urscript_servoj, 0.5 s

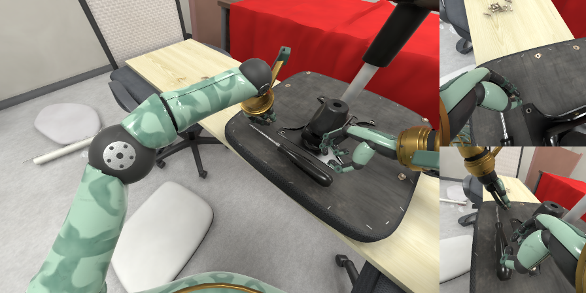R joints 152 82 62 116 117 69 -142, 349 -204 118, -7 50 -86, 99 16 1, 5, tips 15 27 90, 15 52 91, 6 37 62. L joints 125 -10 69 51 -61 -67 129, 482 -118 105, 15 -75 -65, -54 -61 58, 2, tips 14 -37 104, 18 -51 106, 3 -52 105. Torso joints 305. Camera 131 0 421, 63 3 -78, 4 -100 0
servoj([2.6544, 1.4381, 1.0795, 2.0232, 2.0446, 1.2117, -2.4799]) # right
rq_move(239) # right
set_thumb([0.015, 0.027, 0.090]) # right
set_index([0.015, 0.052, 0.091]) # right
set_middle([0.006, 0.037, 0.062]) # right
servoj([2.1846, -0.1798, 1.1973, 0.8855, -1.0731, -1.1611, 2.2582]) # left
rq_move(248) # left
set_thumb([0.014, -0.037, 0.104]) # left
set_index([0.018, -0.051, 0.106]) # left
set_middle([0.003, -0.052, 0.105]) # left
set_torso([0.305])

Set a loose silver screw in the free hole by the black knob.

servoj([2.6443, 1.4456, 1.0753, 1.9921, 2.0798, 1.2267, -2.5335]) # right
rq_move(240) # right
set_middle([0.006, 0.037, 0.061]) # right
servoj([2.1817, -0.1814, 1.1955, 0.8840, -1.0742, -1.1589, 2.2580]) # left
rq_move(247) # left
set_middle([0.003, -0.052, 0.106]) # left
